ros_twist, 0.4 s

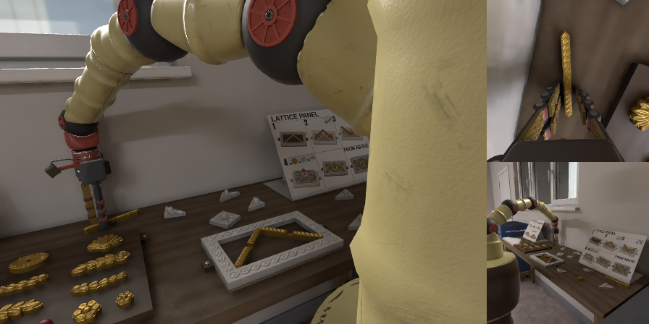R 716 417 824, 0 0 -100, -91 -42 0, 30. Base. Camera -51 256 1160, 91 -32 -27, -35 -94 -5

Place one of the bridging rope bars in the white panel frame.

twist: {linear: {x: 0.000, y: 0.002, z: 0.001}, angular: {x: 0.00, y: 0.00, z: 0.00}}
gripper: {position: 0.001}
cmd_vel: {linear: {x: 0.000, y: 0.000}, angular: {z: 0.000}}
